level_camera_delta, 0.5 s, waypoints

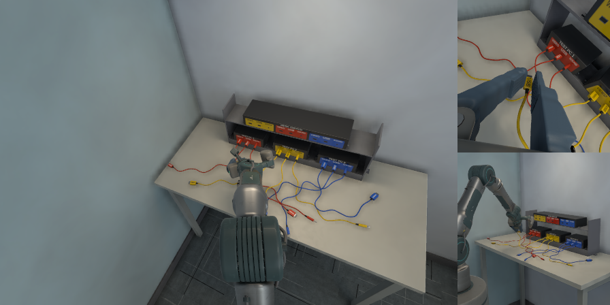R -66 824 627, -20 64 74, 96 0 26, 14. Base. Camera 945, -10 77 63, 99 13 0

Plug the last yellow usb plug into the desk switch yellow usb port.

R559444560522563493487
